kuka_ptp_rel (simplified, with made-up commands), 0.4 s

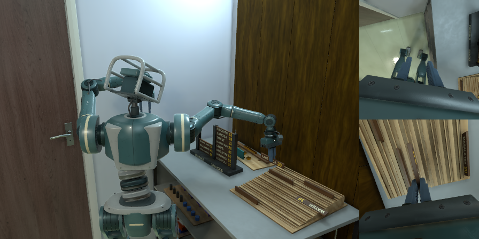R joints 98 29 94 86 76 75 38, 171 -694 169, -15 -8 -98, -48 88 0, 7. L joints 122 11 -94 83 -59 96 -107, 416 -11 369, 0 0 -100, 0 -100 0, 36. Torso joints 400. Base. Camera -1359 -180 918, 95 -2 -32, -2 -100 -1

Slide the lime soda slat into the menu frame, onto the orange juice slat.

R: PTP_REL {A1 7.15, A2 -11.10, A3 -11.55, A4 4.85, A5 -7.12, A6 10.09, A7 2.49}
R: GRIP(0.0)
